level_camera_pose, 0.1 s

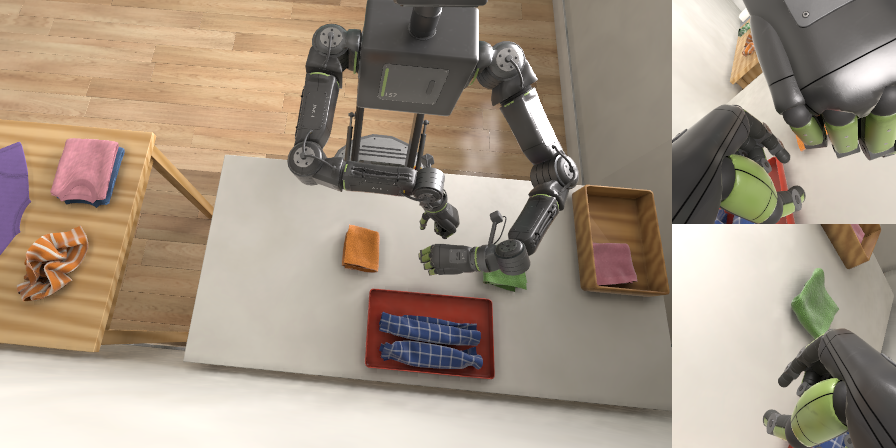R 266 991 292, -25 95 -21, 97 23 -10, 15, tips 15 26 124, 15 68 125, 7 44 74, -10 40 66, -21 39 59. L 257 991 203, -23 97 2, 97 23 -10, 15, tips 15 -26 124, 15 -68 125, 7 -43 74, -10 -41 66, -22 -39 60. Base. Camera 1125, 0 96 29, 100 0 0
R567748323475595479597523490015t500500500i500500500m500500500r500500500l500500500 L564748301477597502597523490015t500500500i500500500m500500500r500500500l500500500 B500500500

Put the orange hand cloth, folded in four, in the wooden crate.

R567748323475594479597523490014t500499500l501500499 Lm499499499r500500499 B503458500
